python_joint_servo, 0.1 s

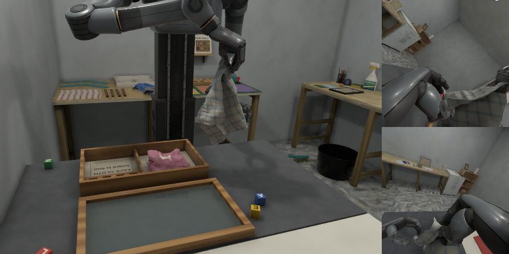R joints 41 49 -52 128 61 -57 26, 445 41 405, -17 22 -96, 57 82 9, 0, tips 16 33 123, 23 45 123, 6 45 123, -13 48 121. L joints -30 19 -42 101 47 44 48, 386 99 232, 74 -66 13, -66 -75 0, 40, tips 16 -18 123, 26 -75 124, 6 -75 124, -15 -75 121. Torso joints 907. Base. Camera 1278 -391 541, -88 31 -36, 32 95 4
right.servo_j([0.720, 0.851, -0.907, 2.239, 1.071, -0.999, 0.458])
right.gripper.move(0.000)
right.move_thumb(0.016, 0.033, 0.123)
right.move_index(0.023, 0.045, 0.123)
right.move_middle(0.006, 0.045, 0.123)
right.move_ring(-0.013, 0.048, 0.121)
left.servo_j([-0.532, 0.335, -0.724, 1.771, 0.822, 0.775, 0.833])
left.gripper.move(0.040)
left.move_thumb(0.016, -0.018, 0.123)
left.move_index(0.026, -0.075, 0.124)
left.move_middle(0.006, -0.075, 0.124)
left.move_ring(-0.015, -0.075, 0.121)
torso.move(0.907)
base.move(0.000, 0.000, 0.000)

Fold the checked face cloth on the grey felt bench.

right.move_thumb(0.020, 0.059, 0.113)
right.move_index(0.022, 0.032, 0.117)
right.move_middle(0.006, 0.039, 0.120)
left.servo_j([-0.512, 0.299, -0.724, 1.760, 0.829, 0.752, 0.806])
left.move_index(0.026, -0.075, 0.125)
left.move_ring(-0.016, -0.076, 0.121)
